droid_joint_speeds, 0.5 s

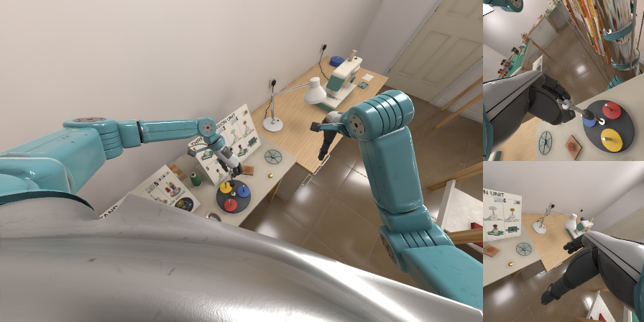R joints 35 15 -34 117 12 -107 39, 456 -123 1343, 0 0 -100, 100 0 0, 96, tips 15 -12 123, 21 106 124, 4 106 125. L joints 51 42 -82 84 101 -55 -76, 374 162 1135, 0 1 -100, 22 98 1, 22, tips 15 -28 125, 24 -65 126, 6 -66 126. Torso joints 689. Base. Head 17 58. Camera 77 21 1732, 51 16 -84, 30 -95 0

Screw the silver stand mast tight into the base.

[0.00, 0.00, 0.00, 0.00, 0.00, 0.00, 0.00, 0.00, 0.000, 0.000, 0.000, 0.000, 0.000, 0.000, 0.000, 0.000, 0.000, -0.53, 0.24, 0.36, 0.67, -1.72, 0.48, 2.56, 0.77, 0.000, 0.000, 0.000, 0.000, 0.000, 0.000, 0.000, 0.000, 0.000, 0.000, 0.000, 0.000, 0.000, 0.00, 0.00]
